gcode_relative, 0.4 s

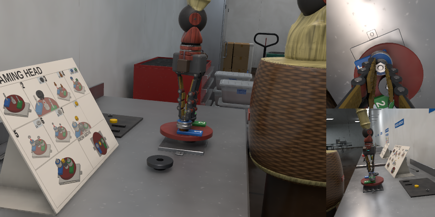R 396 112 118, 1 0 -100, 94 -35 1, 16. Camera 264 1150 373, 19 -95 -23, -98 -20 5

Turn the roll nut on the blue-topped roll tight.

G91 G1 X-2.2 Y2.8 Z0.7 A0.1 B0.1 C-47.9 S6.6
